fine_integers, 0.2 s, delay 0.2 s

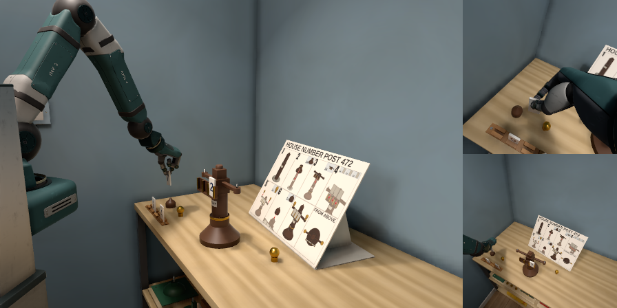R 556 -179 974, 33 23 -91, 64 -77 3, 0, tips 15 39 124, 17 54 126, 7 44 63. Base. Camera -612 -610 1278, 97 16 -19, 17 -99 0
55591,-17899,97359,-27941,-10157,-6048,0,1523,3879,12422,1669,5400,12550,672,4415,6284,0,0,0

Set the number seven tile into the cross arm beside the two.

50220,-26083,103439,-28741,-11034,-3196,0,1618,4724,12163,1820,4545,12279,666,4410,6355,-3,-1,-2
